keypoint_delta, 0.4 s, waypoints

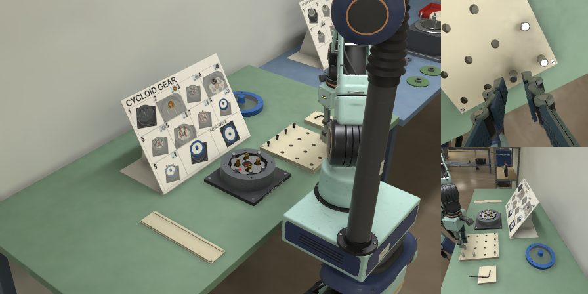R 347 1007 1603, 0 100 -1, 81 1 59, 25. Base. Camera 1064, 0 55 84, 100 0 0

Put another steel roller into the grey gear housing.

R498521498501501502501500502
